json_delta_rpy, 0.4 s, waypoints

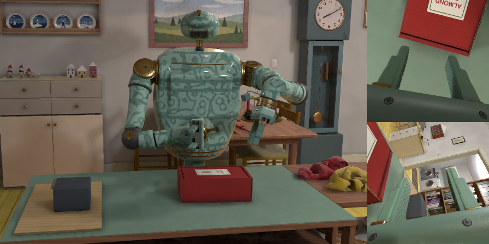R 475 -92 177, 92 -38 1, -1 -1 100, 50. L 593 104 191, 14 -36 -92, -99 2 -16, 50. Base. Camera 2117 -384 545, -97 16 -18, 16 99 1

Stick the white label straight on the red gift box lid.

{"done": true}
